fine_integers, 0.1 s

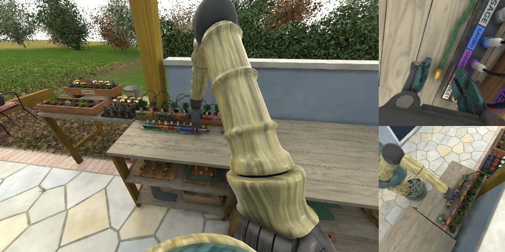R 711 -531 59, 0 0 -100, 77 -64 0, 56. Base. Head -36 35. Camera 122 -52 615, 66 -48 -57, -59 -81 0
71075,-53102,5892,-28391,-13373,32,5638,0,0,0,-6258,6105

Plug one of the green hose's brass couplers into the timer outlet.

70990,-53206,5134,-28587,-12934,28,5636,-6,1,1,-6251,6105
